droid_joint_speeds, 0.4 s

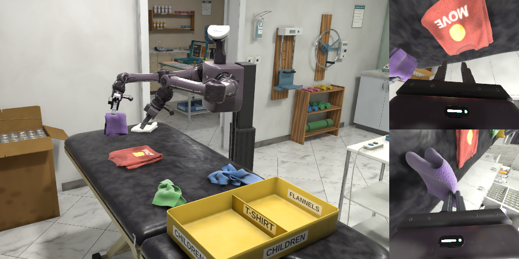R joints 78 38 -72 58 -59 31 113, 679 -128 1005, 23 79 -57, -15 61 78, 8. L joints 99 61 -93 120 -68 -18 134, 537 194 1020, 55 -13 -82, 22 98 0, 34. Torso joints 721. Base. Camera 724 1973 1576, -24 -92 -31, -97 25 2

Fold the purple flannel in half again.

[-0.04, -0.02, 0.04, 0.05, 0.02, -0.02, 0.04, 0.96, 0.00, 0.00, 0.00, 0.00, 0.00, 0.00, 0.00, 0.69, 0.000, 0.000, 0.000, 0.000]
